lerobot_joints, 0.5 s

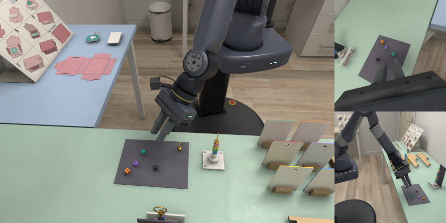R joints 40 48 96 99 -17 104, 433 -397 75, 22 -56 -80, -93 -37 1, 21. Torso joints 480. Camera 819 -419 566, -69 9 -72, 18 98 -4
{"j1.pos": 40.0, "j2.pos": 47.6, "j3.pos": 96.3, "j4.pos": 98.6, "j5.pos": -17.2, "j6.pos": 103.6, "grip.pos": 19, "t1.pos": 480.0}

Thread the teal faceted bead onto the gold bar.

{"j1.pos": 43.6, "j2.pos": 51.5, "j3.pos": 92.0, "j4.pos": 95.9, "j5.pos": -15.8, "j6.pos": 104.9, "grip.pos": 19, "t1.pos": 480.0}
